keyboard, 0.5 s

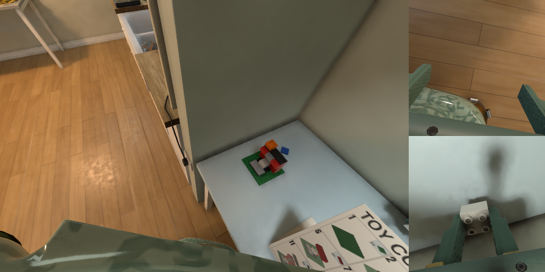R 661 566 61, 10 99 3, -32 1 95, 31. L -331 849 -146, -33 93 -15, -40 0 92, 110. Base. Camera 1362, 0 81 59, 100 0 0

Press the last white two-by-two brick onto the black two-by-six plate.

R> a99 r39 w59 e23 x8
